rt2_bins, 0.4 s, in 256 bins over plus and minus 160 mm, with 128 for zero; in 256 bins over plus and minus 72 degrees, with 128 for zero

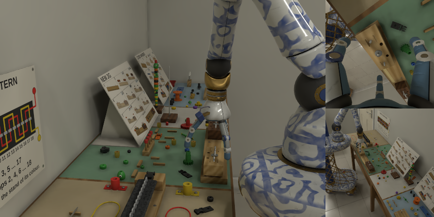R 296 -208 95, 2 0 -100, 52 -86 2, 142, tips 0 -80 147, 70 40 147, -70 40 147. Base. Camera 294 818 503, 15 -95 -27, -99 -15 -1

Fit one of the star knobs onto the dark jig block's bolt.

0 174 163 165 127 128 160 59 128 134 128 117 121 128 139 121 128 128 128 128
